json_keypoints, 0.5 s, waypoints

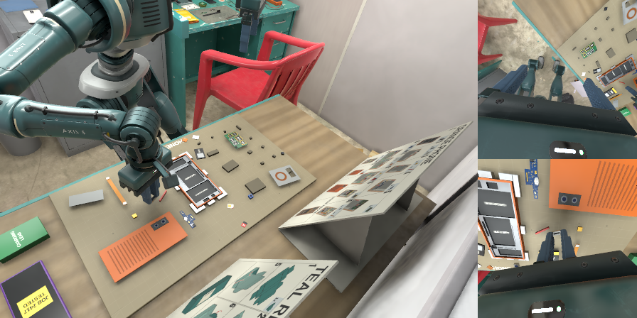R 310 -482 49, -1 0 -100, -28 -96 0, 15. L 414 -48 273, 0 0 -100, 0 -100 0, 110. Base. Camera 543 -834 614, -9 69 -72, 96 25 12
{"right": {"points": [311.2, -482.6, 168.6, 314.4, -465.5, 48.5, 304.7, -499.0, 48.6]}, "left": {"points": [413.8, -47.8, 393.1, 414.1, -112.8, 273.1, 413.9, 17.2, 273.1]}, "base": [0.0, 0.0, 0.000]}

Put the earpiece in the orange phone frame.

{"right": {"points": [409.9, -433.6, 168.0, 414.9, -425.2, 48.0, 403.8, -442.2, 48.0]}, "left": {"points": [414.0, -47.6, 393.1, 414.2, -112.6, 273.2, 414.0, 17.4, 273.1]}}
